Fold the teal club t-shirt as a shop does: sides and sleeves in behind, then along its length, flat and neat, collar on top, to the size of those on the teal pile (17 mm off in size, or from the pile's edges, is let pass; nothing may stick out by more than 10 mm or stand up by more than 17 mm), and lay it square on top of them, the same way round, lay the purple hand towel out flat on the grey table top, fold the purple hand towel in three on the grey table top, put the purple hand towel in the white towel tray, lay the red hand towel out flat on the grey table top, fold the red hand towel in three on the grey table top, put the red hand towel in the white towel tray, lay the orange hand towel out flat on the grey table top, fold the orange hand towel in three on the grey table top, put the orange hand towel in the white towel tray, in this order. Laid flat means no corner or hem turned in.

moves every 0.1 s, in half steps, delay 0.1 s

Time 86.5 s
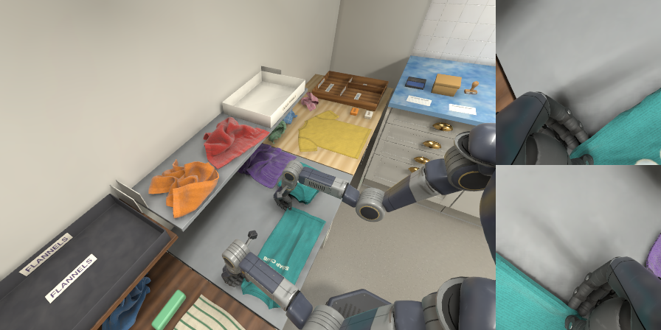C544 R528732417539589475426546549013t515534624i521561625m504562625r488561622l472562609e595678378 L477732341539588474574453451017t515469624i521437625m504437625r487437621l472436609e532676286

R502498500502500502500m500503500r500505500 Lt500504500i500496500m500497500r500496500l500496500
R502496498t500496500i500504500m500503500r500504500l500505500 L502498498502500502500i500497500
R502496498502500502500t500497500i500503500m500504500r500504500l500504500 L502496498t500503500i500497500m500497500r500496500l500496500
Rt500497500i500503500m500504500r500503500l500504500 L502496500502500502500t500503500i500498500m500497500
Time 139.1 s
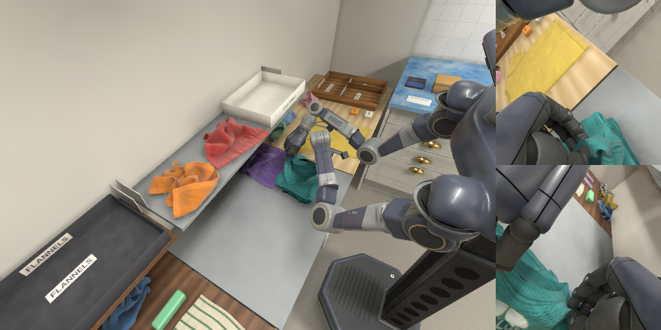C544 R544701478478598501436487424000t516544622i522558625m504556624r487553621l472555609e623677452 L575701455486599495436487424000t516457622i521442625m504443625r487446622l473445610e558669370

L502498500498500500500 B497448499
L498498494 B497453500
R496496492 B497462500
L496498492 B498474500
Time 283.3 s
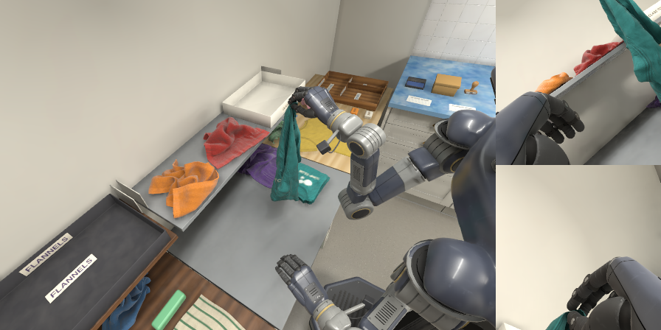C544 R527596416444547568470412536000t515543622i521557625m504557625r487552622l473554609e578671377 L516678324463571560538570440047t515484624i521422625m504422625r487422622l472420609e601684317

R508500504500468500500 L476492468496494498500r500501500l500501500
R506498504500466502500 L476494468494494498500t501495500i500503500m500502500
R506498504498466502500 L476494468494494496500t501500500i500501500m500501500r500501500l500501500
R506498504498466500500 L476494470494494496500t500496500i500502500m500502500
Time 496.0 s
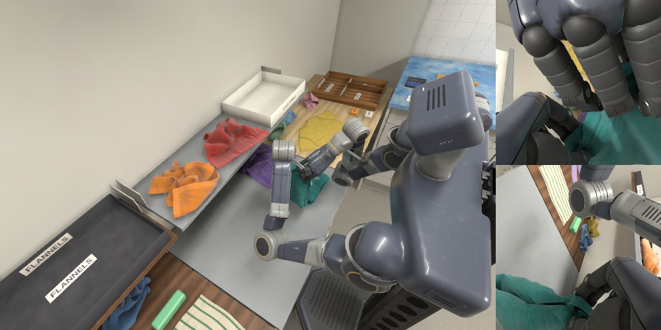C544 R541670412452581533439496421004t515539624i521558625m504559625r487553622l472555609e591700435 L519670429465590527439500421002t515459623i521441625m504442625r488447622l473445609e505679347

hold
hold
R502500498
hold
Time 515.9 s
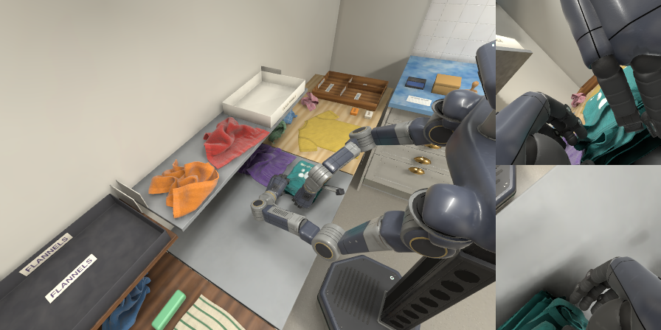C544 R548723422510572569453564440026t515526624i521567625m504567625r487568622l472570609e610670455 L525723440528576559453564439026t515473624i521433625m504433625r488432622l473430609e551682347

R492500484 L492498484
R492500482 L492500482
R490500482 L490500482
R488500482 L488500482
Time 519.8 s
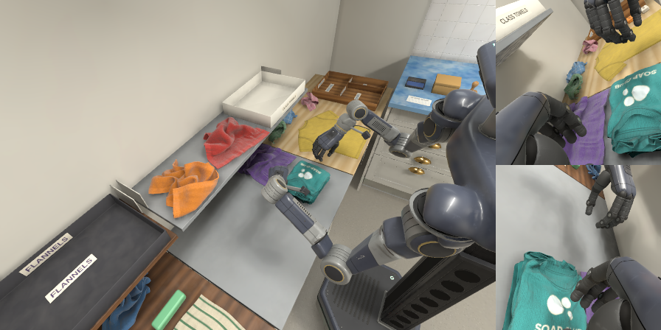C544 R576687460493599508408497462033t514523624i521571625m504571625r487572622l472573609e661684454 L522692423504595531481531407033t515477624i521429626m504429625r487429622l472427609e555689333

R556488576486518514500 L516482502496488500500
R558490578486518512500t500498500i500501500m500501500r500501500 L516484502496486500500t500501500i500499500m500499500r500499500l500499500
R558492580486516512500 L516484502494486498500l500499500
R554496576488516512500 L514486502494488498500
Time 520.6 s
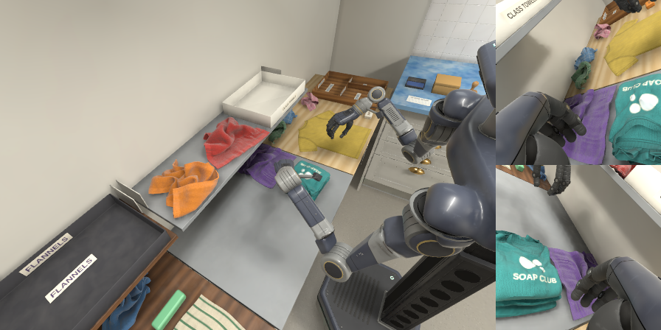C544 R592685483479598496404478480036t515521624i521572625m504572625r487573622l472575609e670685449 L527687425502597526494526404035t515478624i521428626m504428625r487427622l472425609e556689334

hold
hold
R500498496 L502500496
R498498494
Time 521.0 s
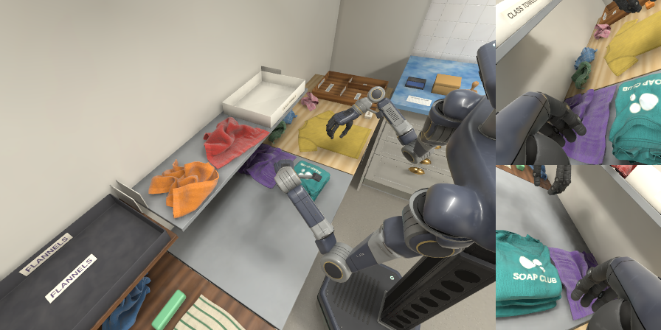C544 R592685483479598496404479480036t515521624i521572625m504572625r487573622l472575609e670685449 L526688424502597526494526404035t515478624i521428626m504428625r487427622l472425609e556689334

hold
L500498496
hold
hold
R486510476502490496500t500502500i500499500m500499500r500497500l500497500
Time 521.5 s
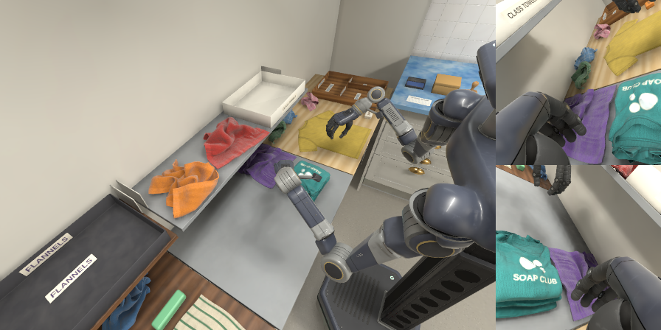C544 R592685483479598496404479480036t515521624i521572625m504572625r487573622l472575609e670685449 L526688424502597526494526404035t515478624i521428626m504428625r487427622l472425609e556689334

R470520454504482492500t501507499i500496499m500498499r500494500l500494500e492498508
R462524448506478490500t500504500i500495500m500495500
R462522448508478490500t500503500r500494500l501495500
R464524448508478490500t500502501i500497501m500496501r500496500l501496500
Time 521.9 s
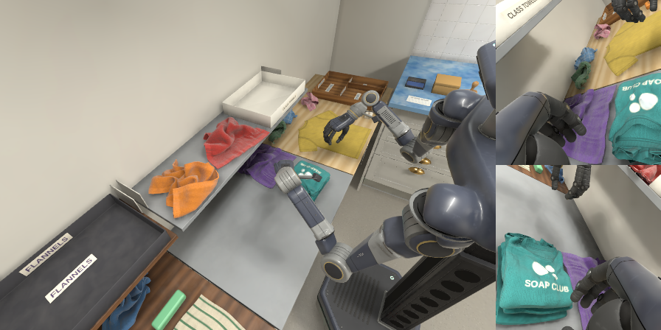C544 R585690473487599498407487465027t515526624i521568625m504568625r487566622l472569609e667685451 L526688424502597526494526404035t515478624i521428626m504428625r487427622l472425609e556689334

R466526450506478492500t500506500i500496500m500495500r500494500l500495500
R468526450506476492500t500503500i500495500m500495500l500495500
R466526450506478492500t500504500i500494500m500494500r500494500l500495500
R466526452506478492500t500503500i500495500m500495500l500495500
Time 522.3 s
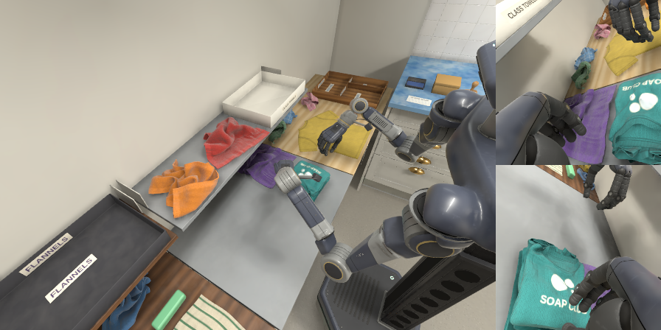C544 R578696463493600500413494450018t515530624i521563625m504563625r487561622l472563609e662685453 L526687424502597526494526404035t515478624i521428626m504428625r487427622l472425609e556689334

R466528452506478490500t500503500i500494500m500494500
R466530448508478492500t499504500e470490518
R464532444508478492500t499504500
R462534444508478492500t500504500
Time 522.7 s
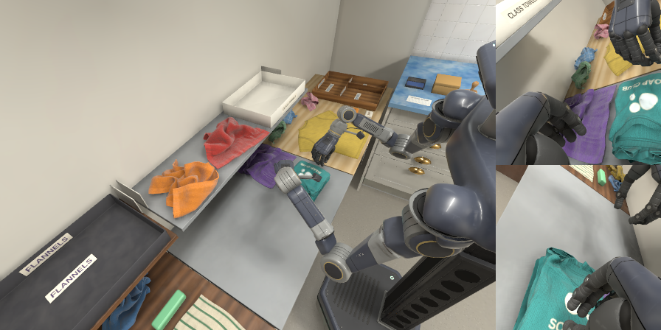C544 R571702453500600505423503436008t515534624i521557626m504557626r487557622l472559609e655683456 L526688424502597526494526404035t515478624i521428626m504428625r487427622l472425609e556689334

R460534442508478494500t501504499i500497499m500499499
R464534446508478494500t500502500i500499500m500500499
R468534452508478494500i500501500
R476532462508478494500i500501500m500501500
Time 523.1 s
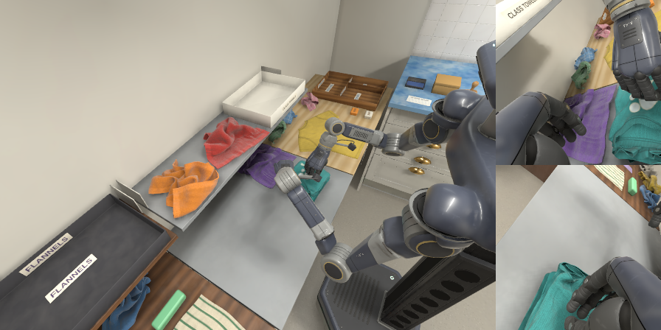C544 R562710441504599512435512425003t515538624i521555625m504556625r487557622l472559609e645682458 L526688424502597526494526404035t515478624i521428626m504428625r487427622l472425609e556689334

R484528472508478494500m500500501
R492526484504486496500
R498526494
R502524498
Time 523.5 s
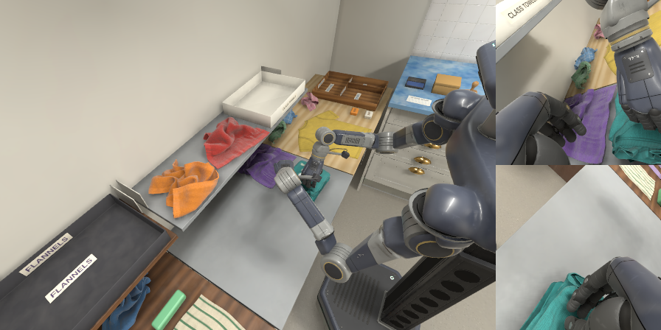C544 R559717437507598517446518418003t515538624i521556625m504556626r487557622l472559609e640681459 L526688424502597526494526404035t515478624i521428626m504428625r487427622l472425609e556689334

R502520498
R500516496e502500500
R500510496
R500504496
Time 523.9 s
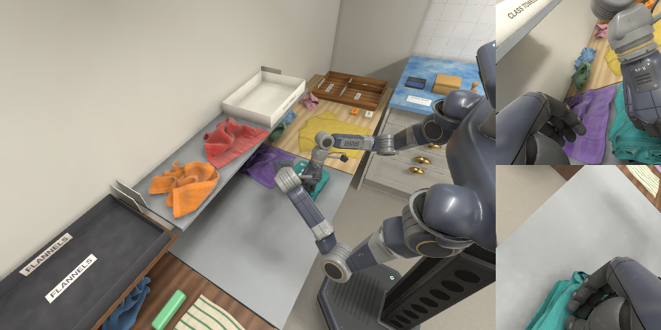C544 R559721436507598516446517418003t515538624i521556625m504556626r487557622l472559609e641682458 L526687424502597526494526404035t515478624i521428626m504428625r487427622l472425609e556689334

R500500494
R498500490
R498498488
R498498486
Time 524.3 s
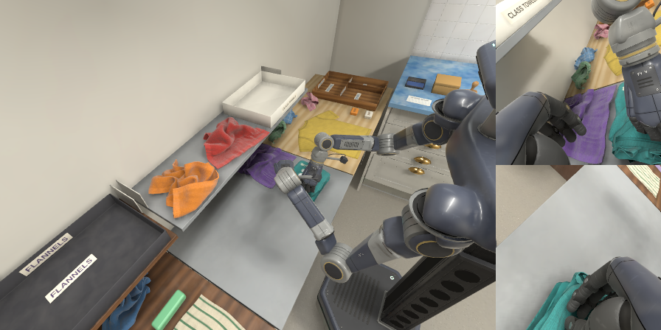C544 R558722435506598516446517418003t515538624i521556625m504556626r487557622l472559609e641682457 L526688424502597526494526404035t515478624i521428626m504428625r487427622l472425609e556689334

R498498486
R498500484
R498500484
hold
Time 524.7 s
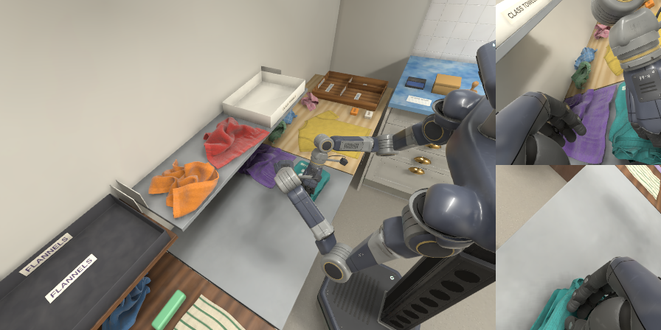C544 R557722432507598516446517418003t515538624i521556625m504556626r487557622l472559609e639682457 L526688424502597526494526404035t515478624i521428626m504428625r487427622l472425609e556689334

R500498496
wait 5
R502500500
hold
hold
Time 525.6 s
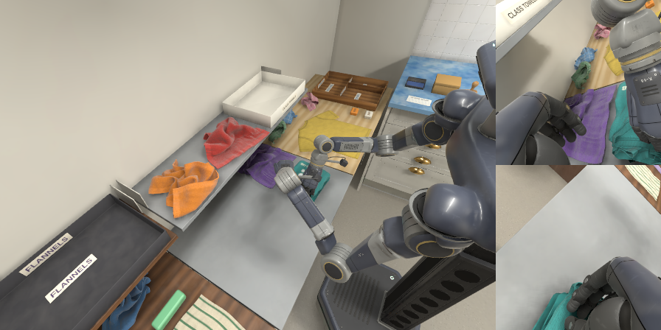C544 R557722431506598516446517418003t515538624i521556625m504556626r487557622l472559609e639682457 L526688424502597526494526404035t515478624i521428626m504428625r487427622l472425609e556689334

hold
R502498498
R500498494
R498498488
R498500486
R498500486
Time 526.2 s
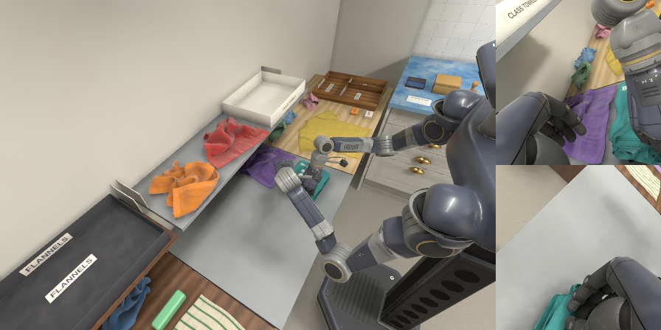C544 R557722430506598516446517418003t515538624i521556625m504556626r487557622l472559609e639683456 L526688424502597526494526404035t515478624i521428626m504428625r487427622l472425609e556689334

R498498488
R498498490
R500498490
R500498490
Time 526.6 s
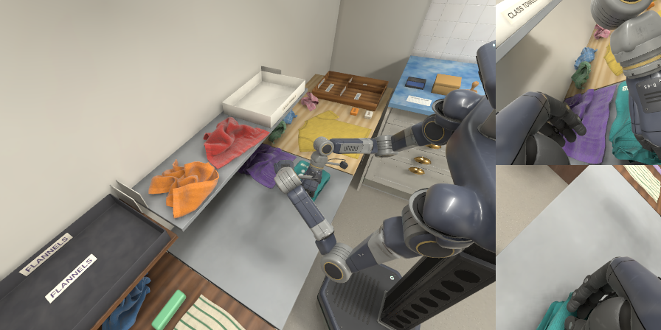C544 R556722428506598516446517418003t515538624i521556625m504556626r487557622l472559609e638683456 L526688424502597526494526404035t515478624i521428626m504428625r487427622l472425609e556689334

R500494492
R500488492
R500480492
R500474494
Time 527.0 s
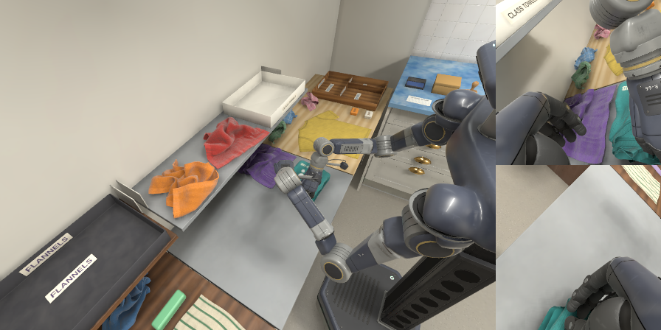C544 R556720426506598516446517418003t515538624i521556625m504556626r487557622l472559609e637682456 L526688424502597526494526404035t515478624i521428626m504428625r487427622l472425609e556689334

R502470494
R504468496500502500500
R508468504496508504500
R514468514494514506500
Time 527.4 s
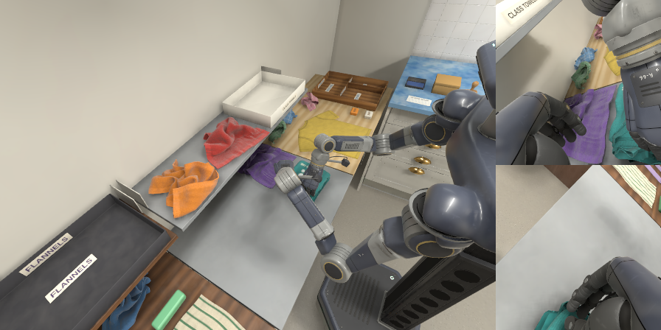C544 R556713425506599516445517418003t515538624i521556625m504556626r487557622l472559609e636681457 L526688424502597526494526404035t515478624i521428626m504428625r487427622l472425609e556689334

R522466526492516506500
R528464538492516508500e542504502
R538464550492516508500
R544462558490516506500
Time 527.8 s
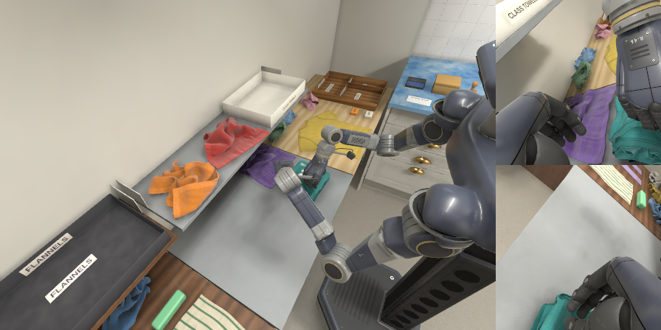C544 R561706432502600509434508425003t515538624i521556625m504556626r487557622l472559609e646683457 L526687424502597526494526404035t515478624i521428626m504428625r487427622l472425609e556689334

R548460564490518506500
R546460564492516506500
R530476540496510504500
R512492512
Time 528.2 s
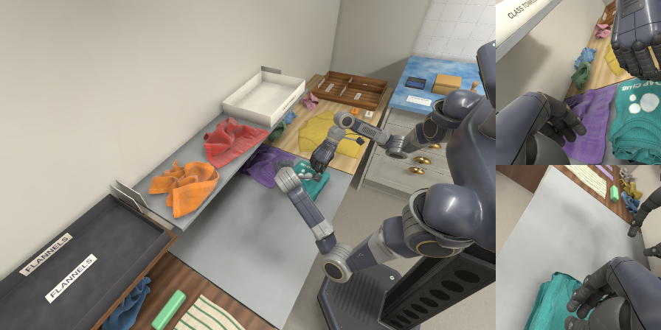C544 R570698446497600503425500433003t515538624i521556625m504556626r487557622l472559609e655684455 L526687424502597526494526404035t515478624i521428626m504428625r487427622l472425609e556689334

hold
hold
hold
hold
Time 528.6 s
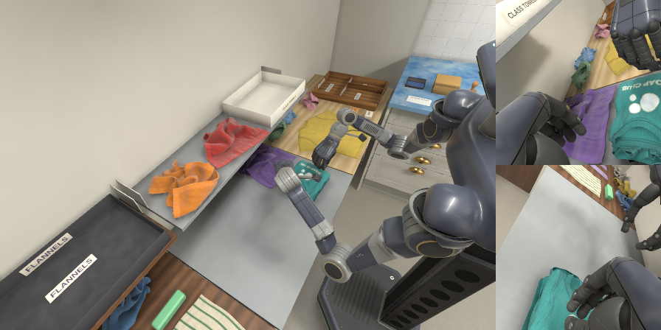C544 R571698446497600503425500434003t515538624i521556625m504556626r487557622l472559609e655684455 L526688424502597526494526404035t515478624i521428626m504428625r487427622l472425609e556689334

R520492534498510502500t500498500i500503500m500502500r500502500l500502500 L510516526494510502500t500498500i499502500m500501500r500504500l500504500
R540484570494518506500t500496500i500505500m500504500r500503500l500504500 L520534554486518506500t501493499i499505499m500502499r500506500l500506500
R546482580492522508500t500496500i500504500e538498494 L522540564484522508500t500496500i500506500m500505500l500505500
R544482574494522506500t500496500i500503500m500504500r500503500l500504500 L522538560484522506500t500493500i500505500m500509500r500506500l500505500
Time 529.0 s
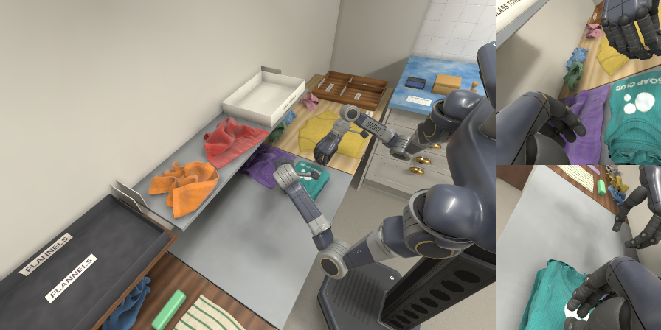C544 R576695456495600500419496441009t515535624i521559625m504559625r487560622l472562609e661685453 L529693431501598519485519403029t515474624i521431625m504429625r487432622l472430609e552685340

R540482566494522506500t500497500i500502500m500503500r500503500 L520538552484522506500t500493500i500504500m500510500r500506500l500505500
R536482556494522506500t500496500i500504500m500504500r500504500l500504500 L518536546486522508500t500497500i500505500m500505500r500506500l500506500
R532482548494522506500 L514536540486522508500t500498500i500505500m500505500r500506500l500506500
R528482544494522506500t500496500i500504500m500504500r500504500l500503500 L514536536486520506500t500498500i500505500m500505500r500505500l500506500
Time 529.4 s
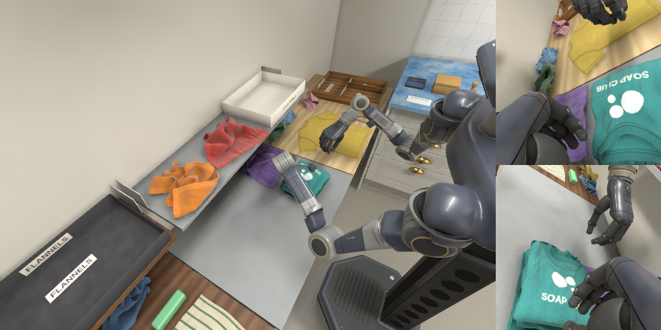C544 R585691471489599496410488458018t515530624i521564625m504564626r487564622l472566609e666685452 L533703444498600505465504406015t515469624i521438625m504439625r487440622l472437609e547678350

R526482538496520506500t500496500i500503500m500503500r500504500l500503500 L512534532488516504500i500505500
R526480532498518506500t500496500i500504500m500504500r500504500l500504500 L512534528492512504500t500497500i500504500
R524480528498516506500t500496500i500504500m500504500r500504500l500504500 L510534524494510504500t500497500
R520482524500514504500t500496500i500504500m500504500r500503500l500504500 L508534522492508504500t500497500
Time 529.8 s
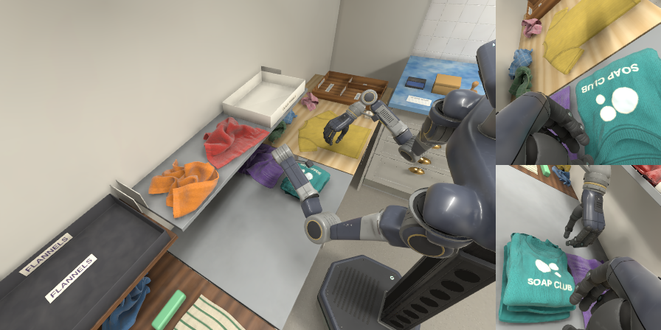C544 R589688479484599495406483470026t515526624i521567625m504567625r487568622l472570609e668685450 L535710450496600498456496410008t515466624i521443625m504443625r487443622l472441609e547673358

R514486518500514504500t500496500i500504500m500504500r500504500l500504500e512496498 L506530516492508506500t500499500i500501500
R510488512498514506500 L506528510494508506500t500494498i500505498m500502499
L504526502t500499500i500501500m500501500
L500524498500502500500t500493498i500503499m500502499
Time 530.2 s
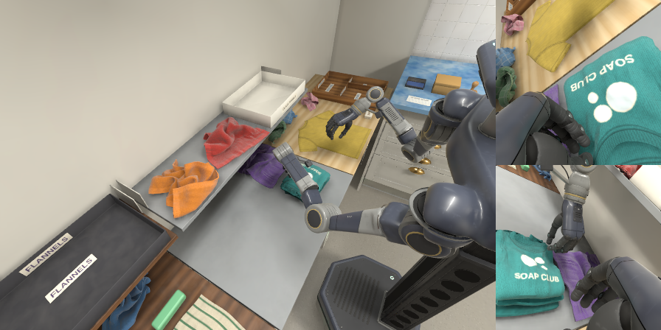C544 R592685483480598495404479480034t514522624i521572625m504572626r487572622l472574609e670685449 L536717454492599492451489413002t516462623i521446624m504444625r487443622l472441609e548670363

R500498496 L498524494t501489496i500505498m500503499
L500520494t499501501i500498500m500499500
L500516496t500502501i500499500m500499501
L500510496t500501501i500501500m500499501r500507500l500506500
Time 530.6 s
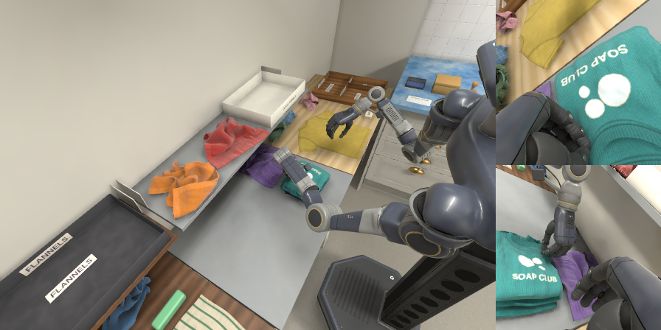C544 R592685483480598496404479480035t514522624i521572625m504572626r487573622l472574609e670685449 L535722453492599493451490413000t515459623i521446624m504445624r487443622l472441609e549671363

L500504494t500503501i500498501m500499501r500500499l501500500
L498502492r500499499
L494500490
L492500488
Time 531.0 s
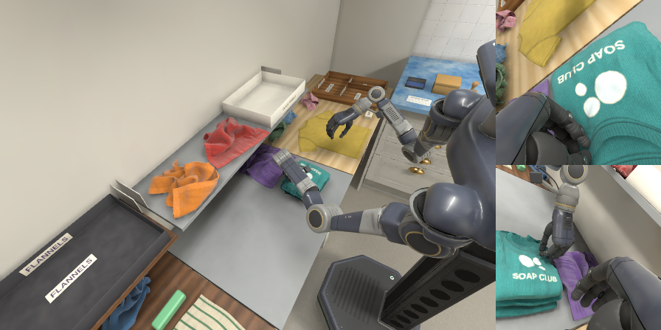C544 R592685483480598495404479480035t514522624i521572625m504572626r487573622l472574609e670685449 L535723452492599493451490414003t515462624i521444625m504444625r487444621l473442609e549671362

L492498486
L492498486
L492500486
L492500484
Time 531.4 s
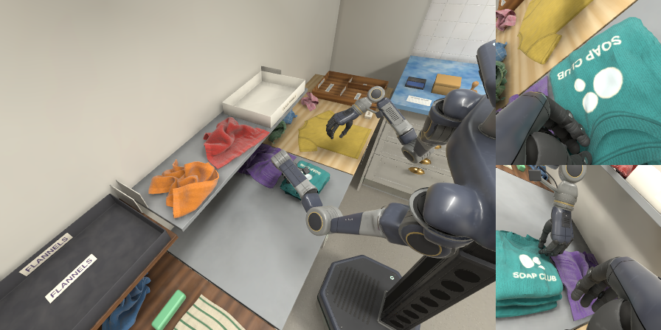C544 R592685483480598495404479480035t514522624i521572625m504572626r487573622l472574609e670685449 L533723450492599493451490413004t515462624i521443625m504444625r487443621l473441609e548672361

L490500482
L490500484
L490498484
L490498484i500501500
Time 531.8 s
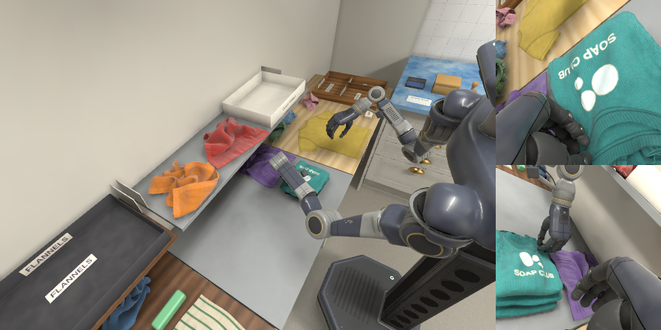C544 R592685483480598495404479480035t514522624i521572625m504572626r487573622l472574609e670685449 L531723447492599493451490413004t515462624i521443626m504444625r487443621l473441609e548673358

L492500484
L492500486
L494498488
L494496488
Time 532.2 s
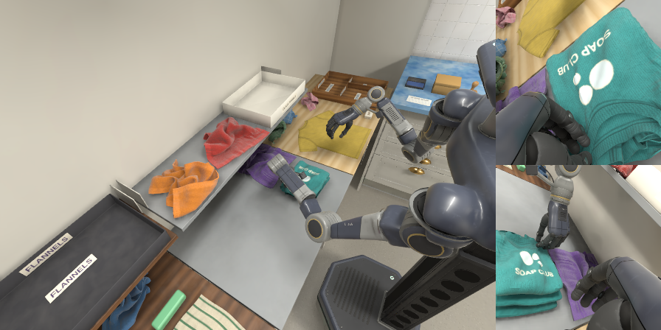C544 R592685483480598495404479480035t514522624i521572625m504572626r487573622l472574609e670685449 L529724444492599493451490413004t515463624i521444626m504444626r487443621l473441609e547674356

L496488490
L498476490
L498462490
L498454490502498500500t500503500i500496500m500497500r500496500l500497500
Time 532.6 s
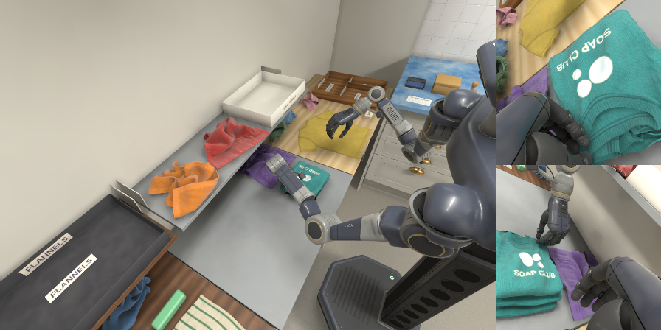C544 R592685483480598495404479480035t514522624i521572625m504572626r487573622l472574609e670685449 L528720443492599493451490413004t515463624i521444626m504444626r487443621l473441609e546674355

L496452486508488496500e490506478
L496454480516478492500t500504500i500496500m500496500l500496500
L494452472520474492500t500505500i500496500m500495500r500496501l500495500
L494450466520474492500
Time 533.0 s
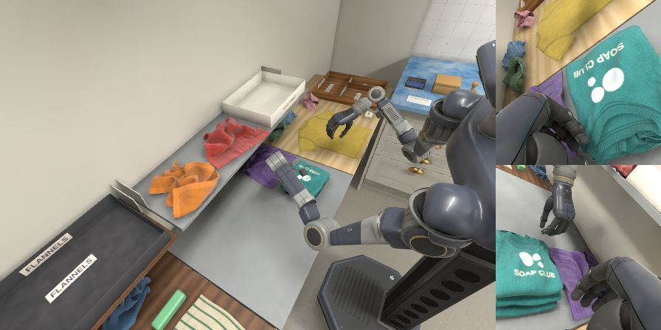C544 R592685483480598495404479480035t514522624i521572625m504572626r487573622l472574609e670685449 L527710440496600500461499408011t515466624i521440625m504440626r487440621l473438609e546679347

L496448462520474490500t500505500i500494500m500495500r500494500l500495500
L496448458520474490500i500496500r500496500
L496446454518474490500t500506500i500494500m500494500r500494500l500494500
L496448454518474492500
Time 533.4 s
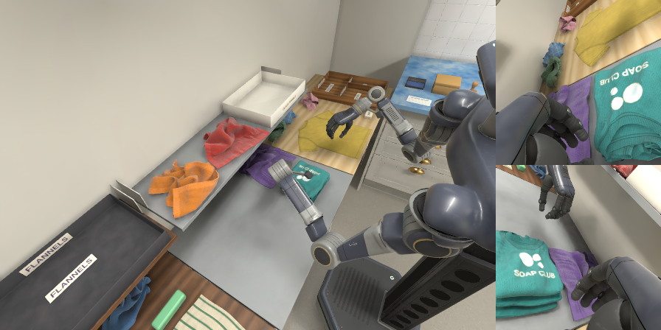C544 R592685483480598495404479480035t514522624i521572625m504572626r487573622l472574609e670685449 L526698432501599516481516403022t515472624i521434625m504435625r487434622l473432609e552686338

L496468470512484496500
L498490488
hold
L502500500
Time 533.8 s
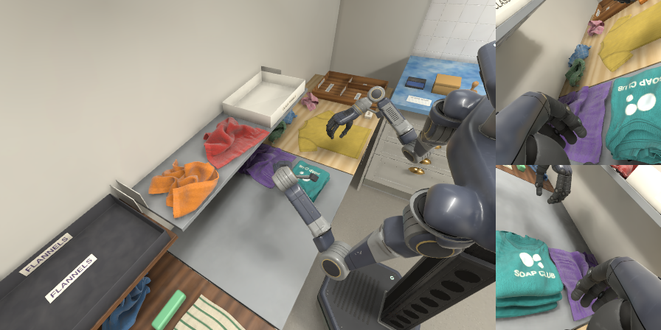C544 R592685483480598496404479480035t514522624i521572625m504572626r487573622l472574609e670685449 L526693427502597523491523403030t515475624i521431625m504431626r487430622l473428609e555688335

hold
hold
hold
R500498494
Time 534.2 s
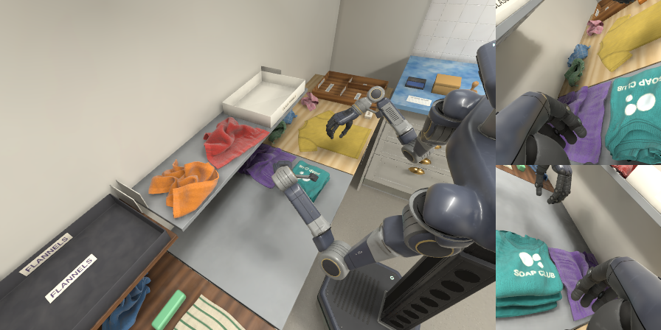C544 R592685483480598496404479480035t514522624i521572625m504572626r487573622l472574609e670685449 L526693428502597523491523403030t515475624i521431625m504431626r487430622l473428609e555688335

hold
hold
hold
R496518500498494510500
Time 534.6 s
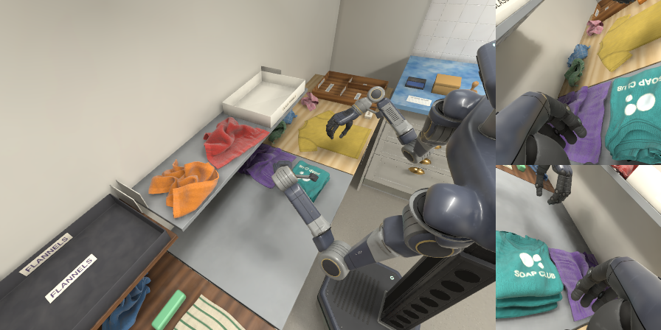C544 R592685483480598496404479480035t514522624i521572625m504572626r487573622l472574609e670685449 L526693428502597522491523403030t515475624i521431625m504431626r487430622l473428609e555688335

R490536502494486520500
R486542504492482522500
R486540502492480522500
R484540500492480522500
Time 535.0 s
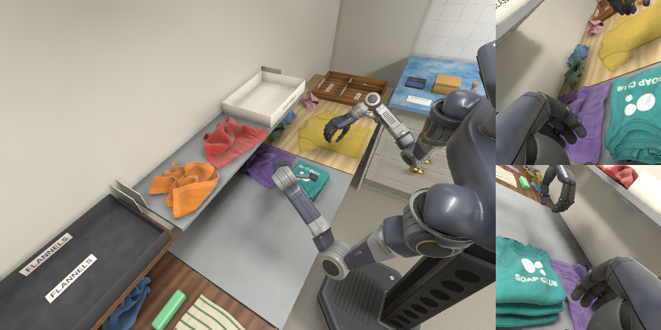C544 R589694483466593486412463470035t514522624i521572625m504572626r487573622l472574609e667688445 L526693428502597522491523403030t515475624i521431625m504431626r487430622l473428609e555688335

R484538500492482522500r500499500
R484536498490482522500
R484536498490482522500
R482536496492482522500
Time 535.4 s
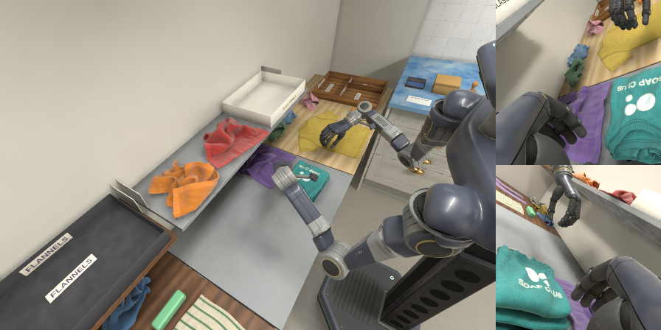C544 R584702483453584474425446462035t514522624i521572625m504572626r487572622l472574609e664689446 L526693428502597523491523403030t515475624i521431625m504431626r487430622l473428609e555688335

R482534496492482520500
R480534496492484516500
R480532494492486514500
R478530490492488514500
